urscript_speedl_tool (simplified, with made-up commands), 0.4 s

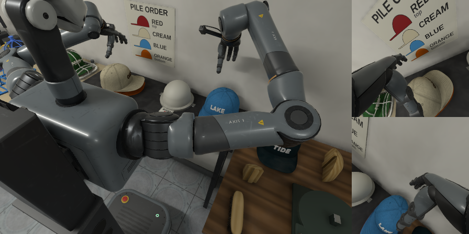R 196 371 694, 0 100 0, 41 0 91, 96, tips 17 -13 122, 29 106 124, 6 107 125, -18 107 121. L -293 418 895, 0 100 0, -26 0 -97, 96, tips 17 37 106, 32 -130 106, 6 -131 107, -20 -130 104. Base. Camera 656, 1 70 71, 100 -1 0

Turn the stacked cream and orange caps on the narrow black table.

right: speedl(in_tool([0.000, 0.000, 0.000, 0.00, 0.00, 0.00]), a=5)
right: rq_move(0)
right: set_thumb([0.000, 0.000, 0.000])
right: set_index([0.000, 0.000, 0.000])
right: set_middle([0.000, 0.000, 0.000])
right: set_ring([0.000, 0.000, 0.000])
left: speedl(in_tool([-0.067, -0.024, 0.147, -0.01, 0.01, -0.40]), a=5)
left: rq_move(0)
left: set_thumb([0.000, 0.000, 0.000])
left: set_index([0.000, 0.000, 0.000])
left: set_middle([0.000, 0.000, 0.000])
left: set_ring([0.000, 0.000, 0.000])
set_base([0.000, 0.000, 0.000])
